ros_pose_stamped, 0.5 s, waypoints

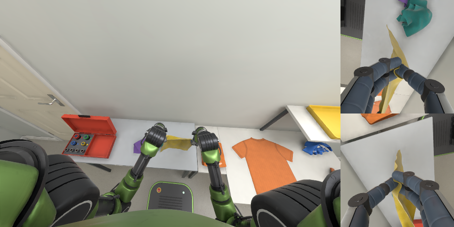R 409 -121 255, 12 15 -98, -98 17 -9, 0, tips 0 -7 145, 12 0 146, -12 2 147. L 406 76 266, 10 -12 -99, 97 21 8, 0, tips 0 5 145, 12 -2 146, -12 -3 148. Base. Camera 105 6 951, 59 5 -81, 8 -100 0
right_pose: {position: {x: 0.4087, y: -0.1209, z: 0.2551}, orientation: {x: -0.645, y: 0.758, z: 0.021, w: 0.095}}
right_gripper: {position: 0.0000}
right_thumb: {thumb_x: 0.0000, thumb_y: -0.0067, thumb_z: 0.1452}
right_index: {index_x: 0.0115, index_y: 0.0004, index_z: 0.1463}
right_middle: {middle_x: -0.0115, middle_y: 0.0021, middle_z: 0.1467}
left_pose: {position: {x: 0.4061, y: 0.0755, z: 0.2663}, orientation: {x: 0.628, y: 0.774, z: -0.014, w: 0.079}}
left_gripper: {position: 0.0000}
left_thumb: {thumb_x: 0.0000, thumb_y: 0.0050, thumb_z: 0.1454}
left_index: {index_x: 0.0115, index_y: -0.0019, index_z: 0.1464}
left_middle: {middle_x: -0.0115, middle_y: -0.0028, middle_z: 0.1475}
base: {forward: 0.0000, left: 0.0000, turn_left: 0.000}

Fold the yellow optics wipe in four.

right_pose: {position: {x: 0.4047, y: -0.1231, z: 0.2622}, orientation: {x: -0.660, y: 0.748, z: 0.014, w: 0.067}}
right_gripper: {position: 0.0001}
right_thumb: {thumb_x: 0.0000, thumb_y: 0.0145, thumb_z: 0.1337}
right_index: {index_x: 0.0115, index_y: -0.0163, index_z: 0.1372}
right_middle: {middle_x: -0.0115, middle_y: -0.0156, middle_z: 0.1378}
left_pose: {position: {x: 0.4012, y: 0.0768, z: 0.2619}, orientation: {x: 0.647, y: 0.759, z: -0.010, w: 0.070}}
left_thumb: {thumb_x: 0.0000, thumb_y: -0.0170, thumb_z: 0.1328}
left_index: {index_x: 0.0115, index_y: 0.0133, index_z: 0.1383}
left_middle: {middle_x: -0.0115, middle_y: 0.0165, middle_z: 0.1373}
base: {forward: 0.0000, left: -0.0002, turn_left: 0.000}
